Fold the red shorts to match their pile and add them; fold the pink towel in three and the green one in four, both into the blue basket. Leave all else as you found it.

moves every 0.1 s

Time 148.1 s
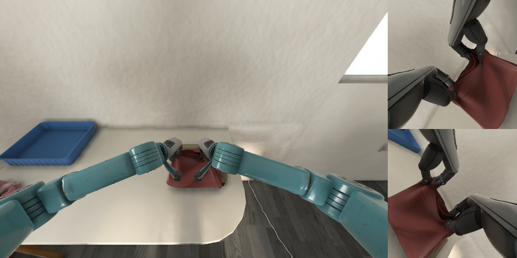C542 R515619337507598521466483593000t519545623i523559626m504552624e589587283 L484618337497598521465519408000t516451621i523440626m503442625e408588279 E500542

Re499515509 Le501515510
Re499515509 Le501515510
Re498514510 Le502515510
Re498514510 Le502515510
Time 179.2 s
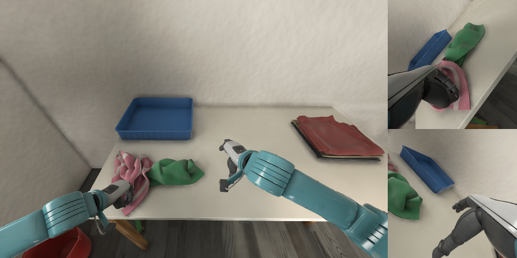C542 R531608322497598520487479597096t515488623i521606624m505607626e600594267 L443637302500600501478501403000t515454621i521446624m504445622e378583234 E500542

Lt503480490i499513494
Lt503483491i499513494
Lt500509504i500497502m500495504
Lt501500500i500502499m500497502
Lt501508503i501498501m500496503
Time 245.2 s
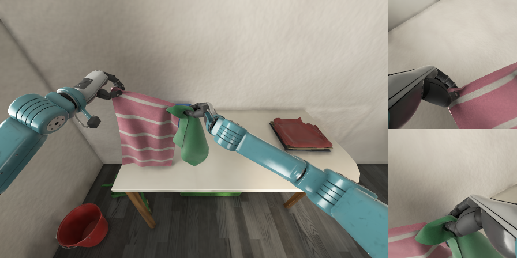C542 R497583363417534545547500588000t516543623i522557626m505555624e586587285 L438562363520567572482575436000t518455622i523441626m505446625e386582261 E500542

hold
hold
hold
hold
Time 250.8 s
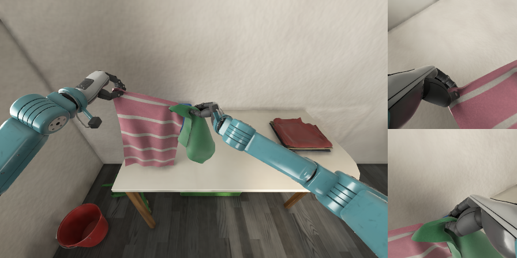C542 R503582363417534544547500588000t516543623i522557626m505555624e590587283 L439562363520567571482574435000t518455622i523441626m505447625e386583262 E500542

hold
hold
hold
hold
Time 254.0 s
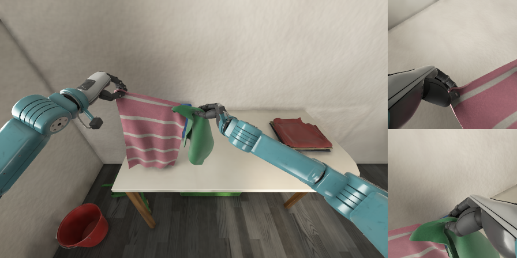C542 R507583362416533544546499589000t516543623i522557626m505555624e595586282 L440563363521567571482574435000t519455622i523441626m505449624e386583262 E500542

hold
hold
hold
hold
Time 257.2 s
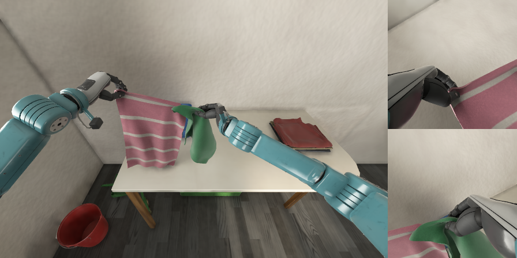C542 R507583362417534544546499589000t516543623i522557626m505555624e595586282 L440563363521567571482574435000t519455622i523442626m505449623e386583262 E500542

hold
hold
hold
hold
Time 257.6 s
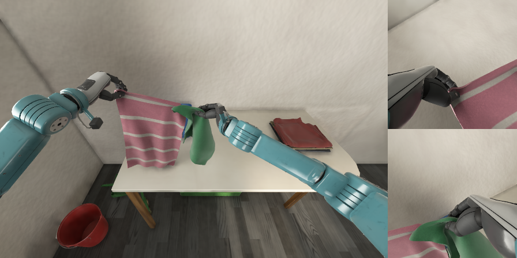C542 R507583362417534544546499589000t516543623i522557626m505555624e595586282 L440563363521567571482574435000t519455622i523442626m505449623e386583262 E500542

hold
hold
hold
R497501502 L495495500
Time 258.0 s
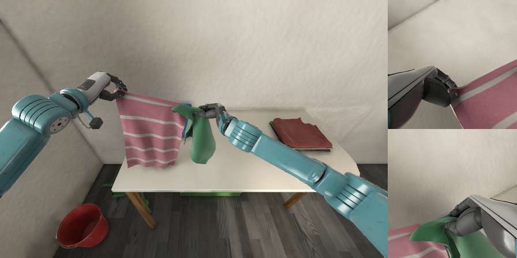C542 R507583362417534544546499589000t516543623i522557626m505555624e595586282 L440563363521567571482574435000t519455622i523442626m505449623e386583262 E500542

R485499502 L497492500
R476499501 L500491500
R471500500e475503510 L504491500m500509495
R465504499500501500500e469504510 L509488500501502499500t502469482
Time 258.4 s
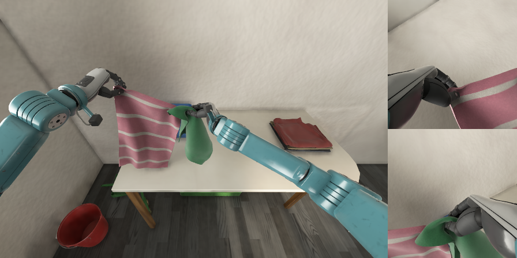C542 R498583363417534545547500588000t516543623i522557626m505555624e586587285 L440559363519567572482574436000t518455622i523442626m505449623e387582264 E500542

R460508499500502500500e462507507 L511485500502503499500
R456514499e458509503 L513482499503504499500
R457517499500501500500e459508501 L514481499503504499500
R465516499500502500500e466507499 L512484500503504499500
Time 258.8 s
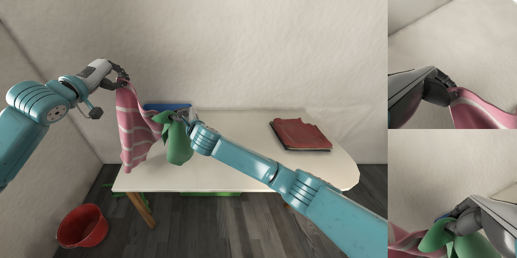C542 R480588363418534546549500587000t516543623i522557626m505555624e570590287 L446552363524564573480577439000t518455622i523442626m505449623e389580268 E500542

R476512499m500489494 L508489500503504499500
R488506500t503523488i498480490m500494496 L504494500
R496502500t501502498i499497497m500504500
Rt500486501i499508499m500511501
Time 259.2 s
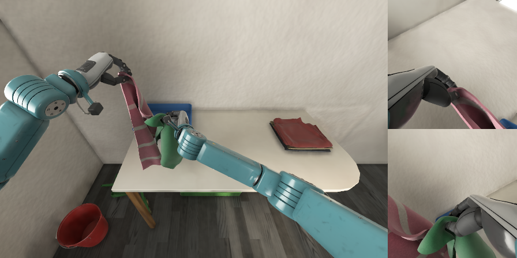C542 R474591363419534547550500586000t515543622i521558626m504557624e563591287 L448549363527562574479579442000t518455622i522442626m505449623e389579269 E500542

Rt500483502i500509499m500511501
Rt500483502i500509500m500509501
Rt500488501i500504500m500503500
Rt500493500
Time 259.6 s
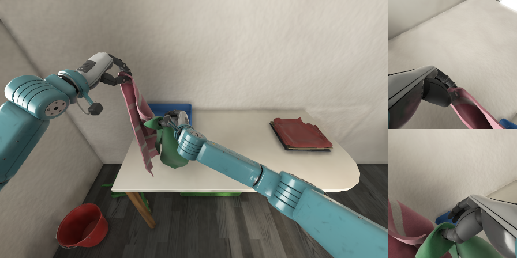C542 R474592363419534547550500586029t515524624i521568625m504568625e563591287 L448549363527562574479579442000t518455622i522442626m505449623e389580269 E500542

Rt500494500i500502500m500501500
Rt501490499i500507500m500507500
Rt501486499i500511500m500511500
Rt501487499
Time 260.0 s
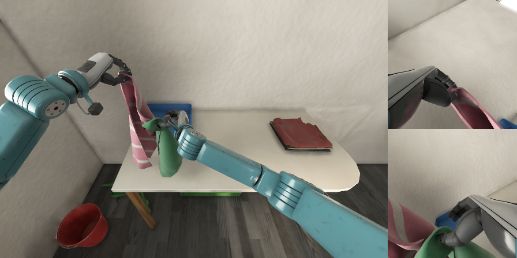C542 R474591363419534547550500586046t515513624i521574625m504574625e563591287 L448549363527562574479579442000t518455622i522442626m505449623e389580269 E500542

Ri500505500
Rt501497500
Rt501501500
Rt501503501
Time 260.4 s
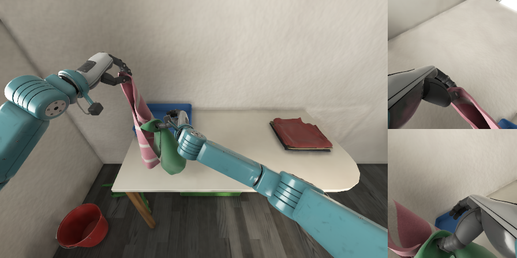C542 R474591363419534547550500586058t515506623i521579625m504579625e563591287 L448549363527562574479579442000t518455622i522442626m505449623e389580269 E500542

Rt500504501
Rt500505501
Rt500505500
Rt500505500
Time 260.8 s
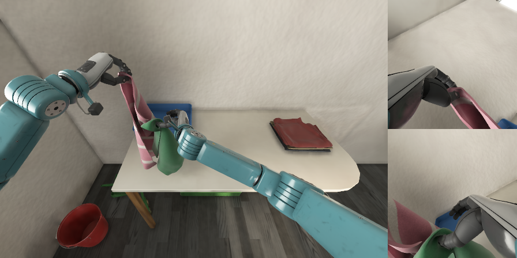C542 R474591363419534547550500586053t515511624i521579625m504579625e563591287 L448549363527562574479579442000t518455622i522442626m505449623e389580269 E500542

R500500499t500503500i500501500m500501500
R503501498
R506503497t500499500i500502500m500502500
R511505494
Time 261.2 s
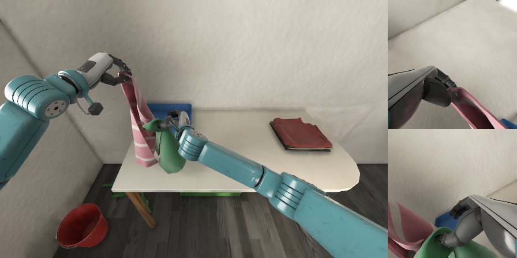C542 R475592362419534547550500586052t515514624i521580625m504580625e564592286 L448549363527562574479579442000t518455622i522442626m505449623e389580269 E500542

R516507491t500498500i500502500m500502500
R522510488t501498500
R527512486t501497500i500502500m500502500e528508488
R531514484t500498500e533507485
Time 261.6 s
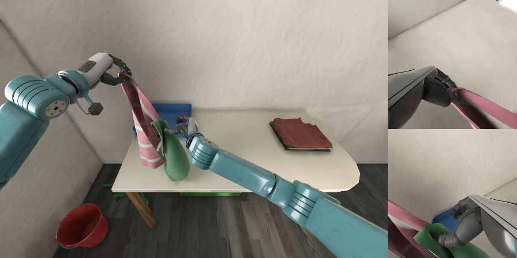C542 R483596357419534547550500586056t515512624i521582625m504582625e573596282 L448549363527562574479579442000t518455622i522442626m505449623e389580269 E500542

R534516482t500498500i500502500m500502500e535508481
R538518479e538508476
R538517479e538505475
R525511487m500501500e524502484
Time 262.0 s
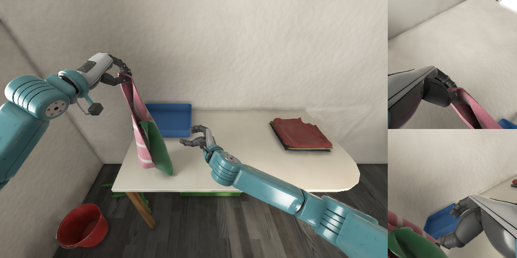C542 R499603349419534547550500586059t515510624i521584625m504584625e589599272 L448549363527562574479579442000t518455622i522442626m505449623e389580269 E500542

Re508500494
R500500500
hold
hold
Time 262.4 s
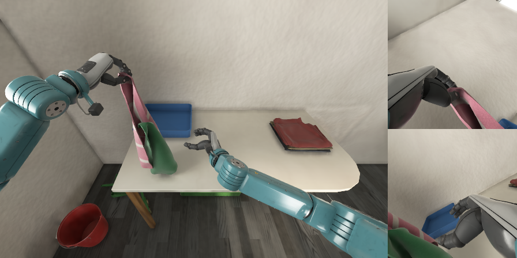C542 R501604348419534547550500586060t515510624i521584625m504584625e591599271 L448549363527562574479579442000t518455622i522442626m505449623e389580269 E500542

L501499499
hold
hold
hold
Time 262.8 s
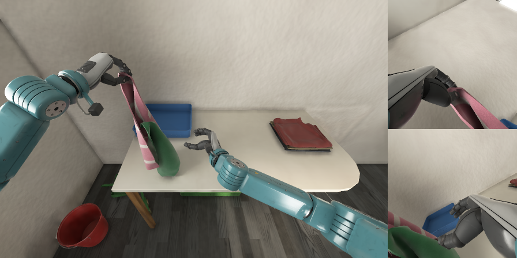C542 R501604348419534547550500586060t515510624i521584625m504584625e591599271 L448549363527562574479579442000t518455622i522442626m505449623e389580269 E500542

hold
hold
hold
hold
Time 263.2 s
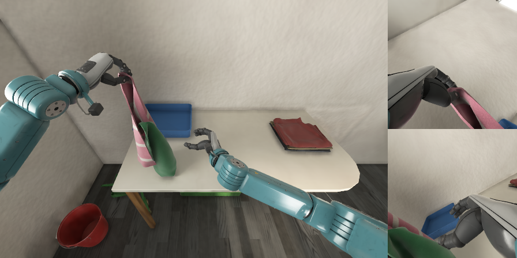C542 R501604348419534547550500586060t515510624i521584625m504584625e591599271 L448549363527562574479579442000t518455622i522442626m505449623e389580269 E500542

hold
L500500500
hold
hold
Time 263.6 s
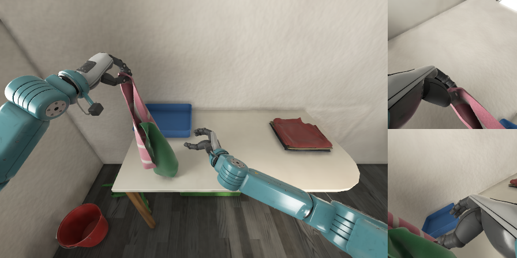C542 R501604348419534547550500586060t515510624i521584625m504584625e591599271 L448549363527562574479579442000t518455622i522442626m505449623e389580269 E500542

hold
hold
hold
hold
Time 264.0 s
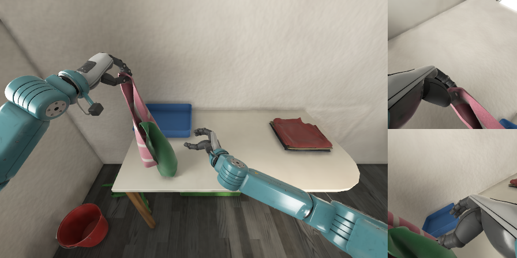C542 R501604348419534547550500586060t515510624i521584625m504584625e591599271 L448549363527562574479579442000t518455622i522442626m505449623e389580269 E500542

hold
hold
hold
hold
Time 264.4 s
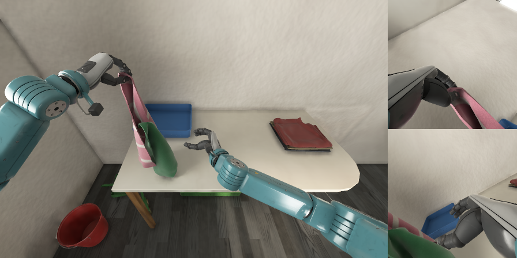C542 R501604348419534547550500586060t515510624i521584625m504584625e591599271 L448549363527562574479579442000t518455622i522442626m505449623e389580269 E500542

hold
hold
hold
hold
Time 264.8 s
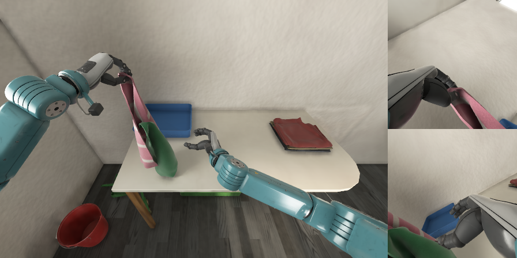C542 R501604348419534547550500586060t515510624i521584625m504584625e591599271 L448549363527562574479579442000t518455622i522442626m505449623e389580269 E500542

hold
hold
hold
hold
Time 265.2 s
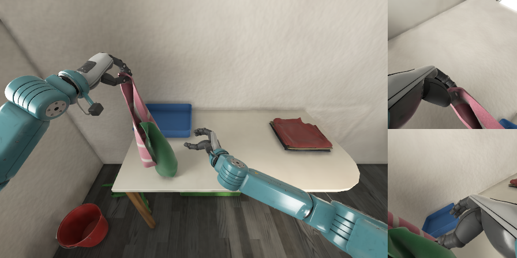C542 R501604348419534547550500586060t515510624i521584625m504584625e591599271 L448549363527562574479579442000t518455622i522442626m505449623e389580269 E500542

hold
hold
hold
hold
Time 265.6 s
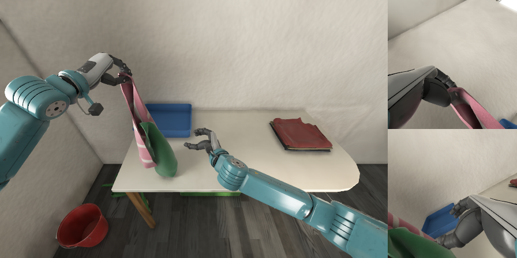C542 R501604348419534547550500586060t515510624i521584625m504584625e591599271 L448549363527562574479579442000t518455622i522442626m505449623e389580269 E500542

hold
hold
hold
hold
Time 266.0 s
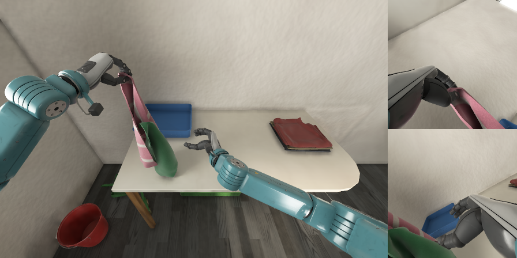C542 R501604348419534547550500586060t515510624i521584625m504584625e591599271 L448549363527562574479579442000t518455622i522442626m505449624e389580269 E500542

hold
hold
hold
hold
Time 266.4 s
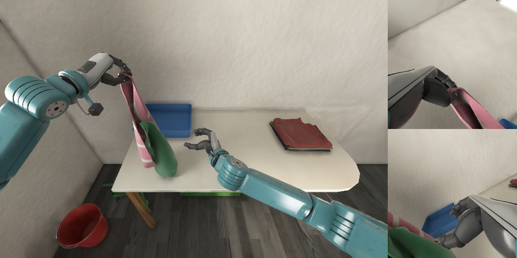C542 R501604348419534547550500586060t515510624i521584625m504584625e591599271 L448549363527562574479579442000t518455622i522442626m505449624e389580269 E500542

hold
hold
hold
hold
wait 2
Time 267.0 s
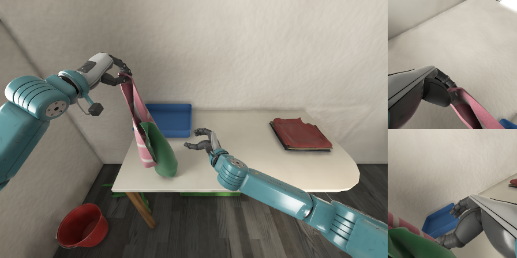C542 R501604348419534547550500586060t515510624i521584625m504584625e591599271 L448549363527562574479579442000t518455622i522442626m505449624e389580269 E500542

hold
hold
hold
hold
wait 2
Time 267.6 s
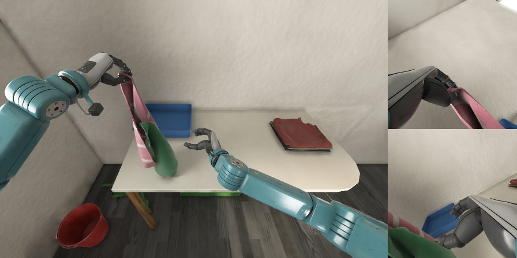C542 R501604348419534547550500586060t515510624i521584625m504584625e591599271 L448549363527562574479579442000t518455622i522442626m505449624e389580269 E500542

hold
hold
hold
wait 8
R499500500500501500500t500501500i500499500m500498500 L504498502500496500500
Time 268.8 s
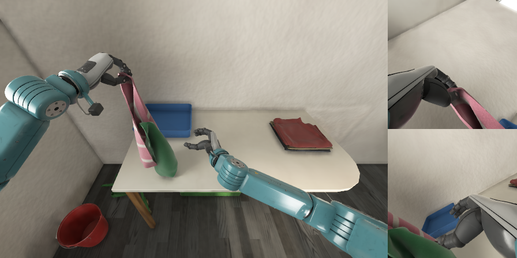C542 R501604348419534547550500586060t515510624i521584625m504584625e591599271 L448549363527562574479579442000t518455622i522442626m505449624e389580269 E500542

R498500500500502500500t500505500i500497500m500499500 L508496503500492500500
R498501501500503500500t500513499i500491500m500496500 L511495504500490500500
R498501501500503500500t500504500i500496500m500496500 L511495504500490500500
R498500500t500504500i500497500m500497500 L510495504500490500500
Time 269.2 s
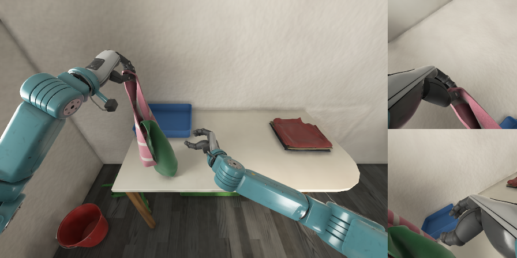C542 R500604348421534550553500584046t515518624i521577625m504581625e588600271 L451548364518562576486578440000t518455622i522442626m505449624e397583275 E500542

R497500500500502500500t500508499i500494499m500495499 L510495504500489500500
R497500500500503500500t500499500i500500501m499500500 L511496504500489500500
R498500500500503500500t500504500i500497500m500498500 L510495504500490500500
R498500500500502500500t500497501i500501501 L510496504500490500500
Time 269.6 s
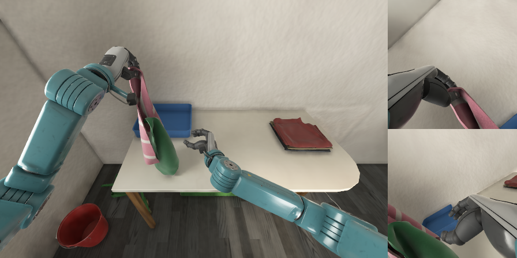C542 R499604348422534553556500583042t515520624i521576626m504578625e586601271 L455546366506562578496578438000t518455622i522442626m505449624e407585282 E500542

R497500501500502500500t500502500i500497499m500499500 L510495504500490501500
R497500501500502500500t500510499i500492499m500496500 L511495504500490501500
R498500500500502500500t500502500i500497500 L510495505500490500500
R498500500500503500500m500496500 L510496505500490500500
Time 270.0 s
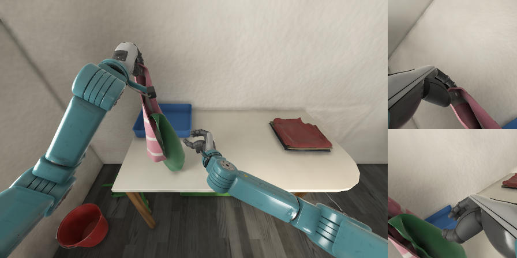C542 R498604349424534555559500581031t515526624i521569625m504575625e584602271 L459544368494562578504578438000t518455622i522442626m505449623e417584288 E500542

R498500500500503500500t500501500i500499500m500499500 L510495504500489500500
R497500501500502500500t501511498i500493499m500498500 L511495504501490500500
R498500501500502500500t500501500i500499500m500496500 L510496504500491500500
Rt500504500i500497500m500497500 L506497502500494500500
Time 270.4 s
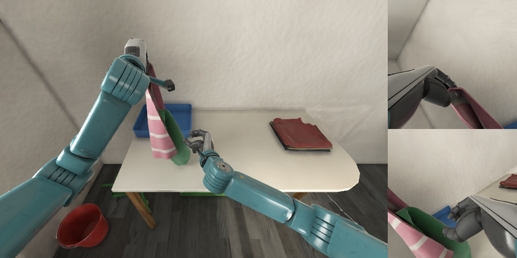C542 R497604349426534558562500579024t516530623i521566625m504572625e581603271 L463542370483562577513578439000t518455622i523442626m505449623e427581293 E500542

R499500499t499494501i500503500m500498500
Ri500502500
hold
hold
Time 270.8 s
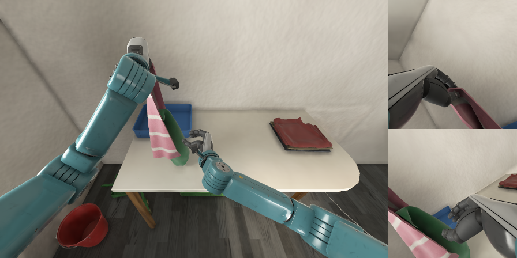C542 R497604349426534558562500578030t515525624i521569625m504570625e581603271 L463542370481562576515579440000t518455622i522442626m505449623e428581293 E500542

hold
hold
hold
hold
